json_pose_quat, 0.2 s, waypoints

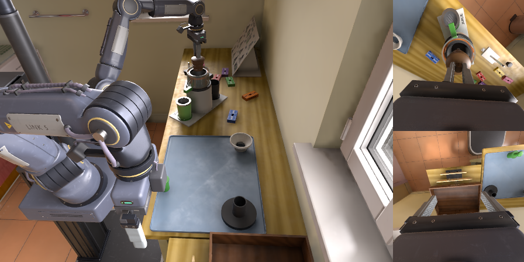R 389 -418 479, 0 0 -100, 0 100 0, 110. L 413 573 325, 0 0 -100, -53 85 0, 17. Base. Camera 519 -694 909, -8 76 -65, 100 7 -5
{"right": {"position": [0.389, -0.418, 0.479], "rotation": [0.001, 0.000, -1.000, -0.001], "gripper": 0.110}, "left": {"position": [0.413, 0.573, 0.325], "rotation": [0.002, 0.274, -0.962, -0.001], "gripper": 0.017}, "base": [0.000, 0.000, 0.000]}

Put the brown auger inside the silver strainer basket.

{"left": {"position": [0.412, 0.572, 0.307], "gripper": 0.015}}
